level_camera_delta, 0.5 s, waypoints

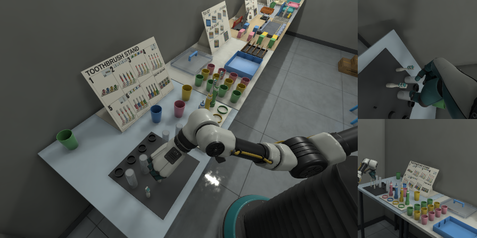R -24 526 229, -35 91 24, -56 0 -83, 15, tips 15 26 124, 15 68 125, 7 44 74, -10 41 66, -22 39 59. Base. Camera 643, 6 76 65, 100 -8 0

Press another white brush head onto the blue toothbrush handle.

R500539501500500500501t500500500i500500500m500500500r500500500l500500500 B500500500
